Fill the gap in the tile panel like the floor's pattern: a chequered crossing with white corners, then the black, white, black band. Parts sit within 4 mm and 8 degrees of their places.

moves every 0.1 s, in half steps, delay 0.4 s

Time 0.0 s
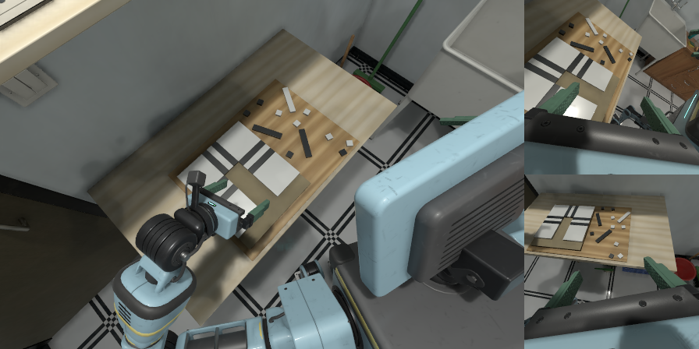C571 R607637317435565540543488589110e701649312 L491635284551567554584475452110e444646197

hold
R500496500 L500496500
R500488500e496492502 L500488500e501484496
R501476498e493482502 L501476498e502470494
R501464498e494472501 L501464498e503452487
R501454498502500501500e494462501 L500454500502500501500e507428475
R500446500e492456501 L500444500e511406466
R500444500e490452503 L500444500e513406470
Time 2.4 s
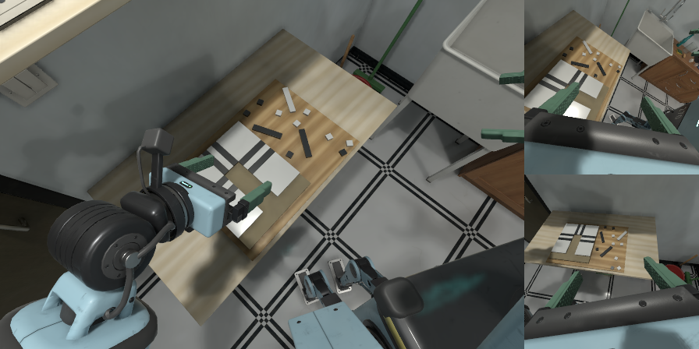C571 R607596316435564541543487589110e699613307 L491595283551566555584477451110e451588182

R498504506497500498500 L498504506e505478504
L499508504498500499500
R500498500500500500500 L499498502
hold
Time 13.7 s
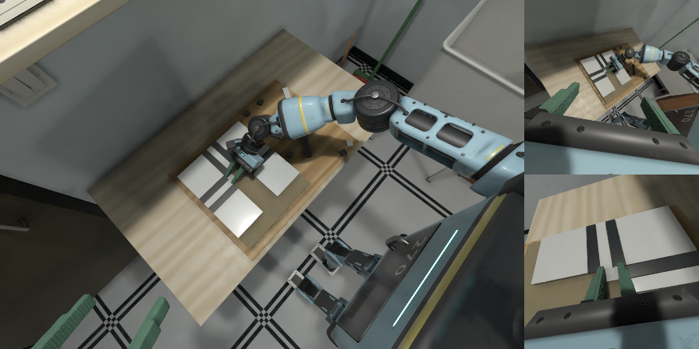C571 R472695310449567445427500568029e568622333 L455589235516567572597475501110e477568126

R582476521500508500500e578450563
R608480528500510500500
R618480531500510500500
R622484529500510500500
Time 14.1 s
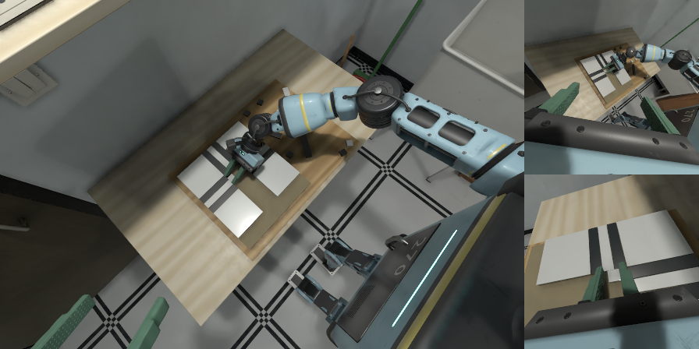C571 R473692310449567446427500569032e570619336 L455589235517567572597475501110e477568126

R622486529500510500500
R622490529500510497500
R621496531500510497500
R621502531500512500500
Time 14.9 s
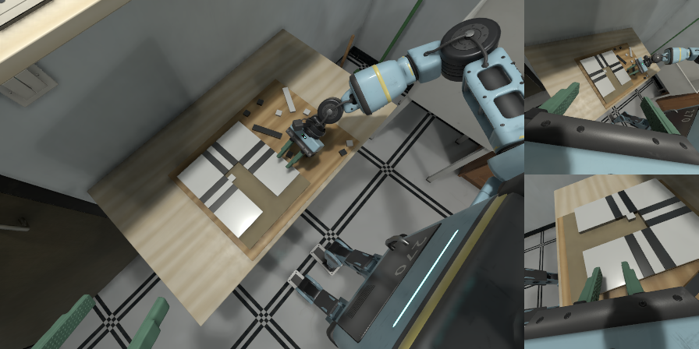C571 R524684324441567456440500580036e622602356 L455589235517567572597475501110e477568126

R613518530500512500500e612514453
R597516525500510500500
R579516519498506499500
R555510515498504499500
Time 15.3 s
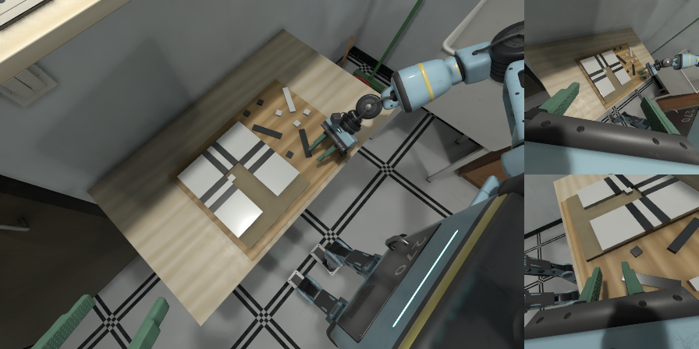C571 R546686329437567460447500585036e642603352 L455589235517567572597475501110e477568126

R535506510500504500500
R518504506
hold
R500500500
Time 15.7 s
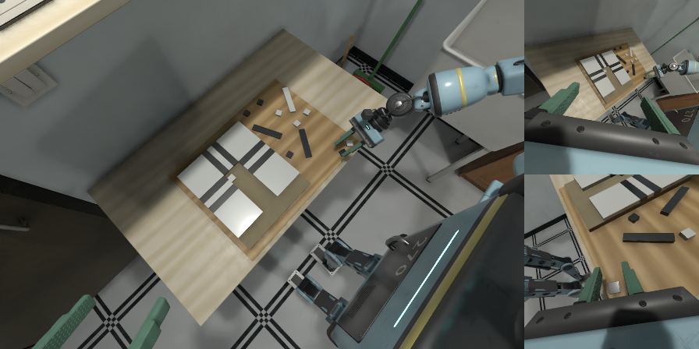C571 R568689335434567465453500588036e663604343 L456589235517567572597475501110e477568126

hold
hold
R496514499
R491526495
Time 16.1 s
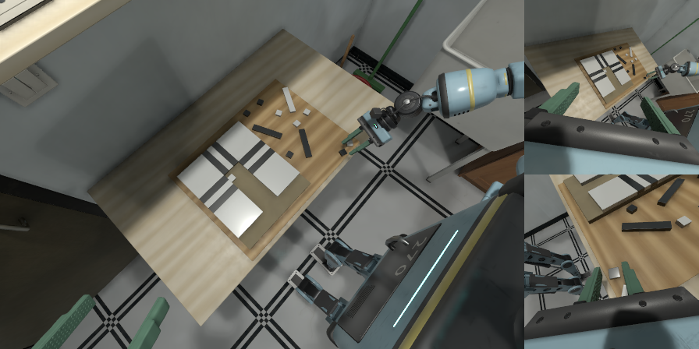C571 R573690336434567466455500589036e666604341 L455589235517567572597475501110e477568126

R489532494
R491528495
R492520497
R496510499501500498478
hold
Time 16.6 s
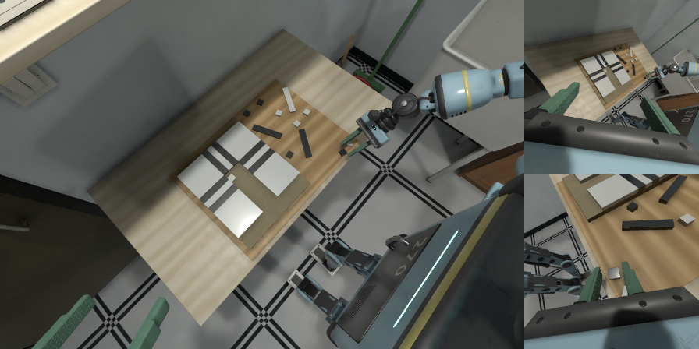C571 R571694336434567466455501589036e663606343 L455589235516567572597475501110e477568126

hold
hold
R500498500
R500484500500500500492
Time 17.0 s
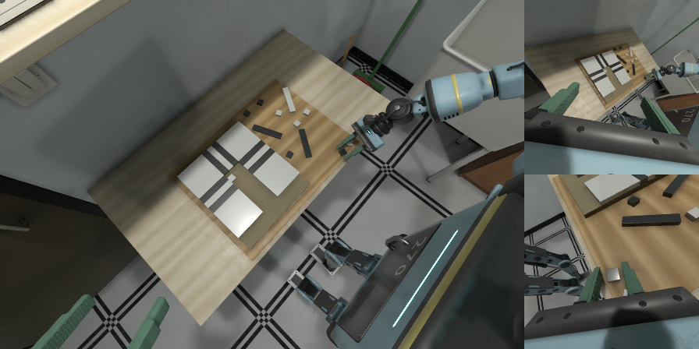C571 R570697335434567466455501589032e661607344 L455589235516567572597475501110e477568126

R494470498
R469462494500496500500
R439462488498492499500
R408468484498490499500
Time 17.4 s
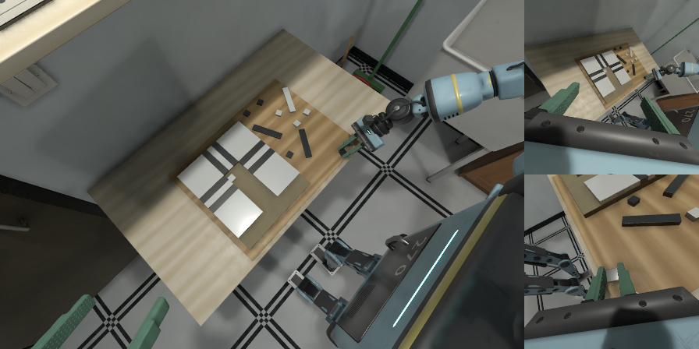C571 R570697335434568466455500589021e661607344 L455589235517567572597475501110e477568126

R391472481500488500500e404492545
R388476478502488501500e391488542
R388480478500488500500
R388486478500488500500
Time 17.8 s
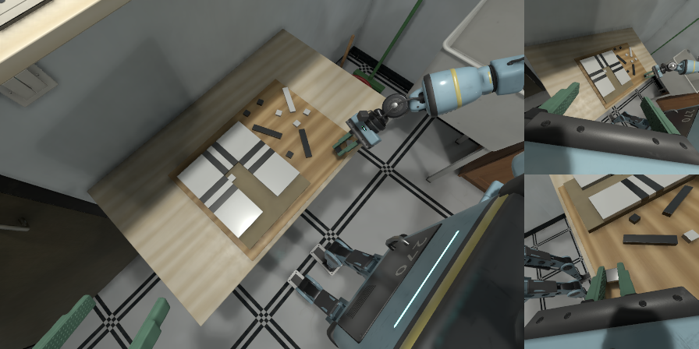C571 R561689333436568464451501587021e659605346 L456589235516567572597475501110e477568126

R386492477500488500500
R388498478502488501500
R388502478502488501500
R388508478500488500500
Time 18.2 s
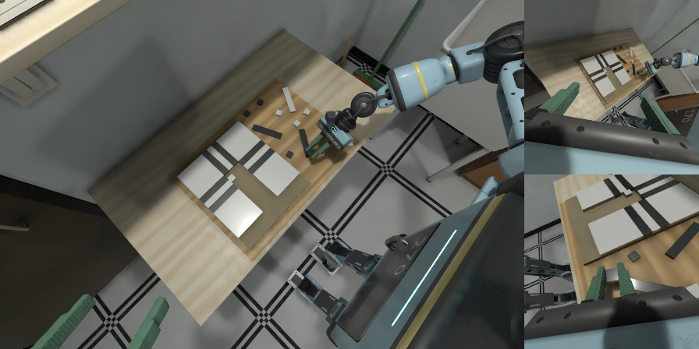C571 R537685329440568458443501582021e636603354 L455589235516567572597475501110e477568126

R388512478500488500500
R392514479502490501500
R401514481502490501500e400526463
R415512485500492500500
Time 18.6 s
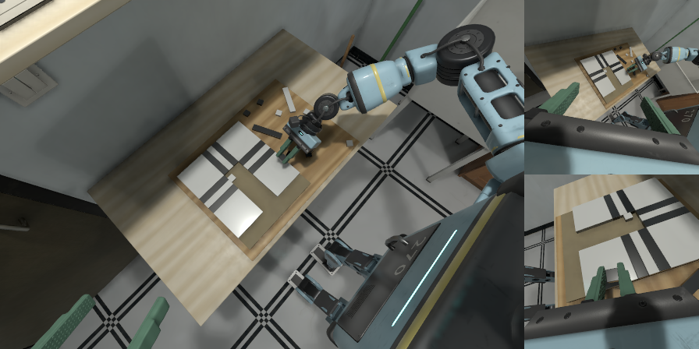C571 R509685323445568451435501576021e606608354 L455589235516567572597475501110e477568126

R431510487500494500500
R453510492500496500500
R471506495
R486502499502498501500
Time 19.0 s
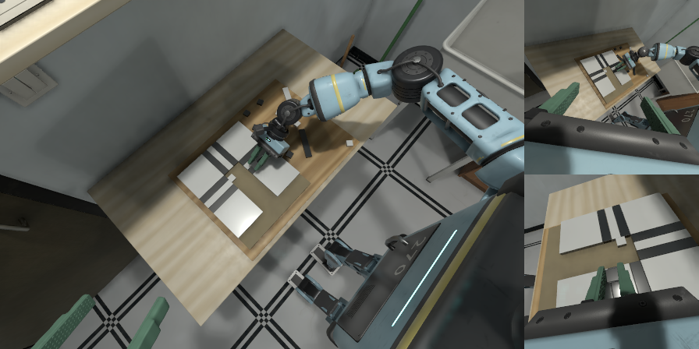C571 R490688319448568448429501571021e589613348 L455589235516567572597475501110e477568126

R494502501
hold
hold
hold
